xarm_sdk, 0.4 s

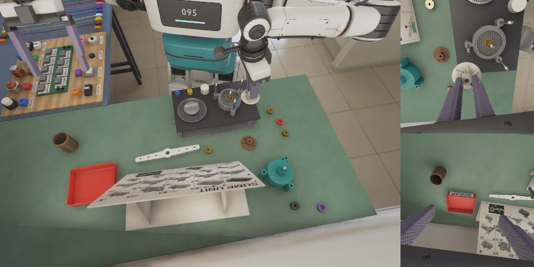R 418 -320 1124, 46 14 -88, -30 95 0, 128. L 320 236 1009, -6 17 -98, -91 -40 -2, 19. Base. Camera 769 166 1572, -43 -11 -90, -18 98 -3
right.set_servo_cartesian([418.3, -320.5, 1124.3, -179.8, 28.6, -162.6])
right.set_gripper_position(850)
left.set_servo_cartesian([320.1, 236.2, 1008.9, -179.1, 10.3, -66.0])
left.set_gripper_position(124)
base.move(0.0, 0.0, 0.0)

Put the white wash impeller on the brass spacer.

right.set_servo_cartesian([418.1, -320.3, 1124.5, -179.9, 28.7, -162.6])
left.set_servo_cartesian([278.9, 172.5, 997.4, -180.1, 10.2, -55.5])
left.set_gripper_position(0)
base.move(0.2, 0.0, 0.0)
